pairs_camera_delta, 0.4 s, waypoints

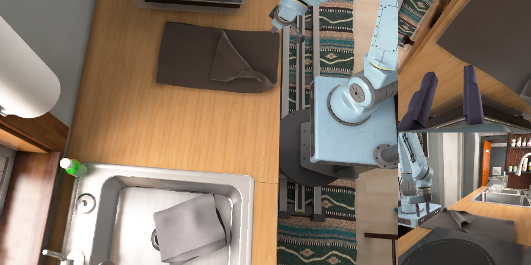R 271 -371 1219, -12 15 98, -65 74 -19, 35. Base. Camera 2057, 0 -27 -96

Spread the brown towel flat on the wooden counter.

position x=-113 y=+100 z=-37 rotation rx=+1.4 ry=+3.2 rz=+8.2 grip=+7 | base forward=+0 left=+0 turn_left=+0.0
